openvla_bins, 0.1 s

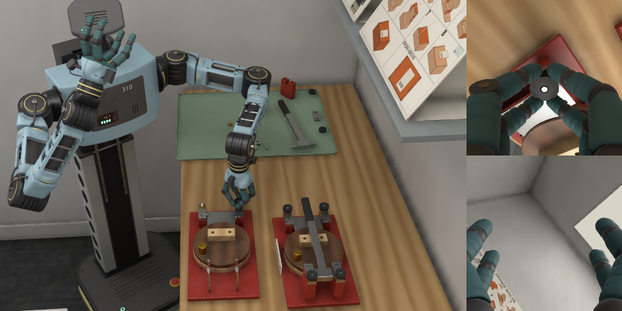R -291 -302 1343, 36 -93 -4, -42 -12 -90, 99, tips 19 -58 131, 19 58 131, -19 58 131, -19 -58 131. L 17 140 1748, 0 78 63, 82 36 -45, 4, tips 19 10 131, 19 -10 131, -19 -8 130, -19 10 130. Base. Camera 1282, 0 -78 -63

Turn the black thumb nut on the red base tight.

128 128 128 128 128 128 227 128 128 128 128 128 128 128 128 128 128 128 128 128 128 128 128 162 156 11 128 129 128 128 127 128 128 127 129 128 128 128 128 128 128
